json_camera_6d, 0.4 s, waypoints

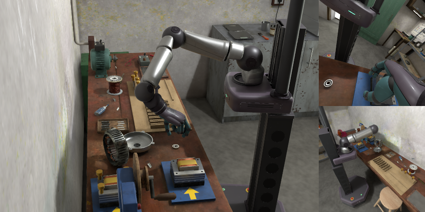R 72 111 1600, 7 82 56, 99 3 -17, 45, tips 15 16 125, 23 75 126, 6 75 126, -10 40 66, -22 39 60. Base. Camera 994, 2 -89 -46
{"arm": {"position": [0.072, 0.111, 1.600], "rotation": [0.153, -0.567, 0.809, 0.985, 0.027, -0.168], "gripper": 0.045, "thumb": [0.015, 0.016, 0.125], "index": [0.023, 0.075, 0.126], "middle": [0.006, 0.075, 0.126], "ring": [-0.010, 0.040, 0.066], "little": [-0.022, 0.039, 0.060]}, "base": [0.000, 0.000, 0.000]}

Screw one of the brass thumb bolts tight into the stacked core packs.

{"arm": {"position": [0.037, 0.051, 1.714], "rotation": [0.435, -0.538, 0.722, 0.887, 0.121, -0.445], "gripper": 0.028, "thumb": [0.015, 0.029, 0.122], "index": [0.023, 0.068, 0.124], "middle": [0.006, 0.068, 0.124], "ring": [-0.010, 0.040, 0.064], "little": [-0.021, 0.039, 0.058]}, "base": [0.000, 0.000, 0.000]}
